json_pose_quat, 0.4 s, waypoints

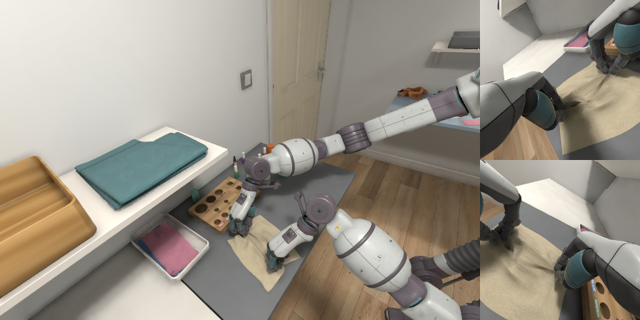R 828 63 23, -5 6 -100, 51 86 2, 0, tips 22 51 151, 30 68 154, 6 70 153. L 678 159 21, 6 -3 -100, -72 -70 -3, 0, tips 22 -52 150, 29 -71 153, 6 -73 152. Base. Camera 628 605 755, 27 -78 -57, -96 -27 -9
{"right": {"position": [0.828, 0.063, 0.023], "rotation": [0.031, -0.265, -0.964, -0.020], "gripper": 0.000, "thumb": [0.022, 0.051, 0.151], "index": [0.030, 0.068, 0.154], "middle": [0.006, 0.070, 0.153]}, "left": {"position": [0.678, 0.159, 0.021], "rotation": [0.000, 0.920, -0.390, 0.035], "gripper": 0.000, "thumb": [0.022, -0.052, 0.150], "index": [0.029, -0.071, 0.153], "middle": [0.006, -0.073, 0.152]}, "base": [0.000, 0.000, 0.000]}

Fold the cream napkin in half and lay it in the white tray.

{"right": {"position": [0.828, 0.063, 0.048], "rotation": [0.037, -0.266, -0.963, -0.023], "thumb": [0.023, 0.060, 0.148], "index": [0.030, 0.060, 0.151], "middle": [0.006, 0.070, 0.152]}, "left": {"position": [0.678, 0.159, 0.047], "thumb": [0.023, -0.058, 0.148], "index": [0.029, -0.066, 0.151], "middle": [0.006, -0.072, 0.152]}, "base": [0.001, 0.000, 0.000]}
